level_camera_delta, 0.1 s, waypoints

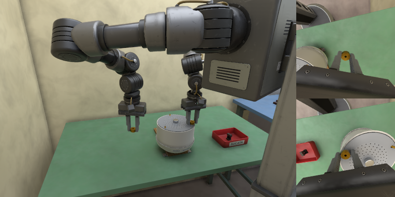R 216 418 795, 0 100 0, -95 0 -32, 33. L -68 399 696, 0 100 1, -98 0 19, 25. Base. Camera 596, 0 35 94, 100 0 0

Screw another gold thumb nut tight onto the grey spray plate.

R500500500500484500467 L500499500500500500475 B500500500
